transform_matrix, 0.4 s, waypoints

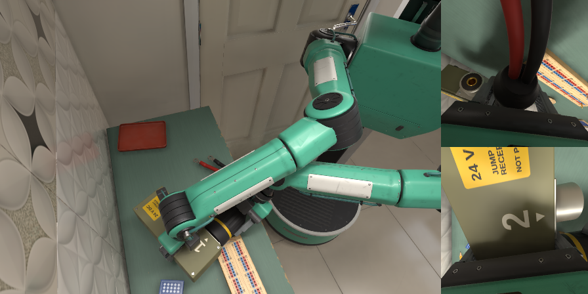R 738 -393 899, 0 0 -100, -94 33 0, 100. L 637 -310 907, 52 -35 -78, 32 93 -20, 70. Camera 892 -258 1624, -54 -21 -82, -42 90 5
right matrix: -0.330 -0.944 -0.004 0.738 -0.944 0.330 -0.001 -0.393 0.002 0.003 -1.000 0.899; gripper: 0.100
left matrix: -0.793 0.317 0.520 0.637 0.141 0.926 -0.349 -0.310 -0.592 -0.204 -0.780 0.907; gripper: 0.070

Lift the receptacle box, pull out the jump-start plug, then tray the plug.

right matrix: -0.363 -0.932 -0.009 0.743 -0.932 0.363 -0.004 -0.397 0.007 0.007 -1.000 0.905; gripper: 0.090
left matrix: -0.806 0.297 0.512 0.622 0.124 0.931 -0.344 -0.308 -0.579 -0.214 -0.787 0.915; gripper: 0.060
